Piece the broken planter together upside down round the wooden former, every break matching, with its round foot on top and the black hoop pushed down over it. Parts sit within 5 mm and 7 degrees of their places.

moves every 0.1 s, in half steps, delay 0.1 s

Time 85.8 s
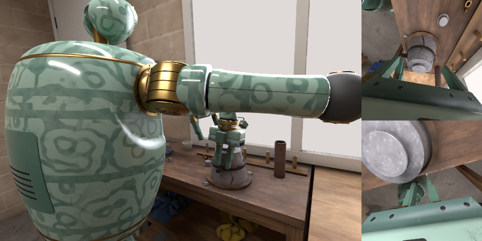C510 R534570392483599498572511432026e574510330 L532551425528591469573501568110e452475465

R548520478528528512500 L528524471e530514470
R547530484528528510500 L527528473e528520471
R546538491529528508500 L524530475e525526477
R544542498529528508500 L519532480e524526478
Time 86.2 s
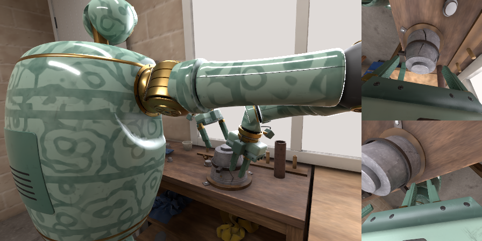C510 R544575388476595522554532422026e565501309 L538557419529590469573500568110e458480459

R539542504527526505500 L513536485
R532538511522522504500 L510534491
R516526515515514502500 L506526495
R502512517508506500500 L502520496
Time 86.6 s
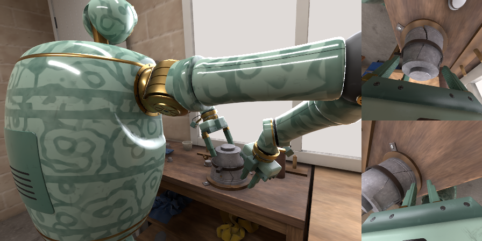C510 R552584390478587543537549421026e561498303 L541565415529590469573500568110e463486456

R495504518 L499516499
R492500515 L499512499
R494498514 L500510500
R494498511 L500508500
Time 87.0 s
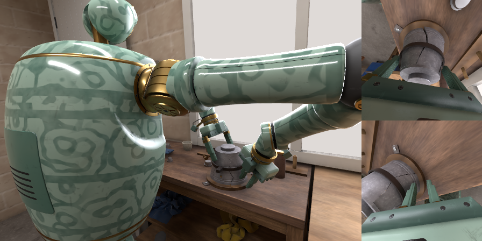C510 R552585393478586545536550422026e563500305 L541568415529590469573500569110e464488455

R495500507 L499506499
L499506499
L499506501
L499508501
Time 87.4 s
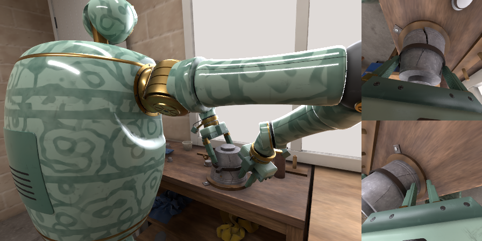C510 R551585394478586545536550421026e564500306 L541570415529590469573500569110e464490455

R497500503500500500500 L499508501
L497508500
hold
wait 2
L497498500
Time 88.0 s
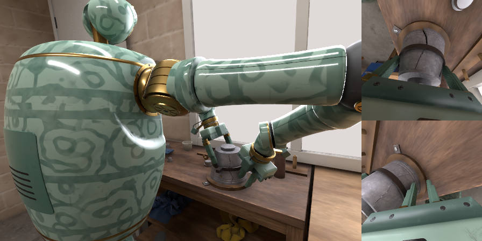C510 R551585394479587545536550421026e564500306 L541571415530590469573499569110e464490455

R497500503 L496488501
R502500496 L496468504
R505498487 L494450505
R508494479 L488436511
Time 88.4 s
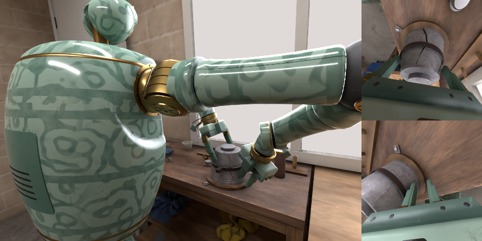C510 R551585394478586545536550421026e563500306 L541568415529590469573500569110e463488455

R509488478499496499500 L481428520
R512474478493488495500 L473428530
R515460481486480494500 L466432537
R518448481483470491500 L459438544
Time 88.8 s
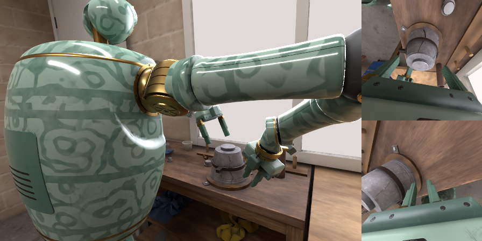C510 R554581388478588541542547422026e561497303 L536551421530590469573499569110e457478460

R519440480481464488500 L457446545e449460533
R521436481481464485500 L462460541e458468525
R522438482482464484500 L467472535e462480524
R519444485485468487500 L476482525
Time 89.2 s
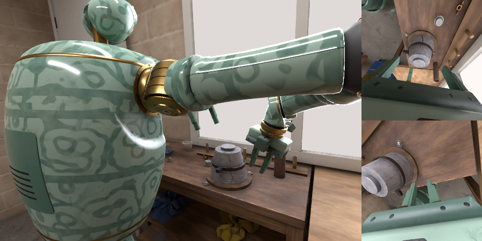C510 R559568384479595523565531431026e560495302 L527540430530590469573499568110e447469467

R515452489488476490500 L485490514499498501500
R510464493493486493500 L493494507
R504476496496492496500
R499488499
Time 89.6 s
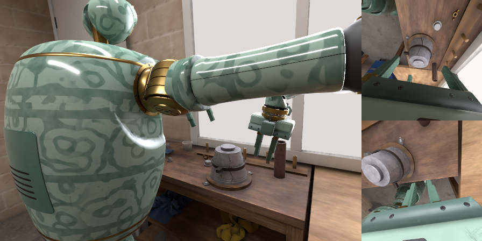C510 R562558382483598513577521440026e561495303 L525538433530590469572500569110e442468470

hold
hold
hold
hold
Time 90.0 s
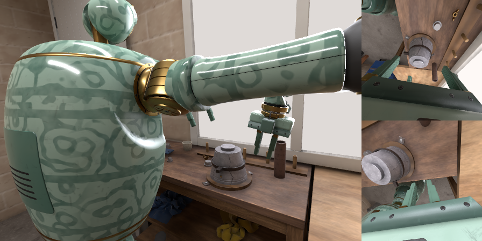C510 R562557382483598512578521441026e561495303 L525538433530590469572500569110e442468470

hold
hold
hold
hold
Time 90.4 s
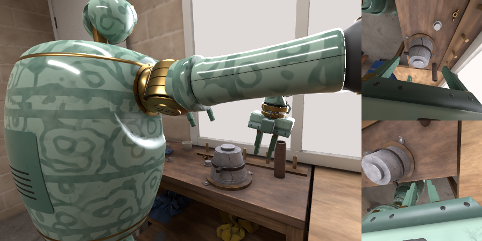C510 R562557382483598512578521441026e561495303 L525538433530590469572500569110e442468470

R500498500
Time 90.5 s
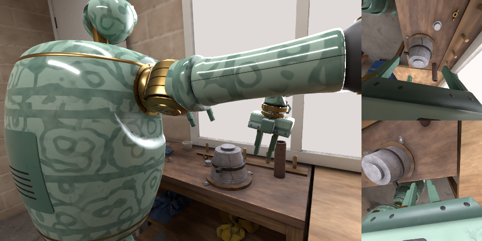C510 R562557382483598512578521441026e561495303 L525538433530590469572500569110e442468470

done
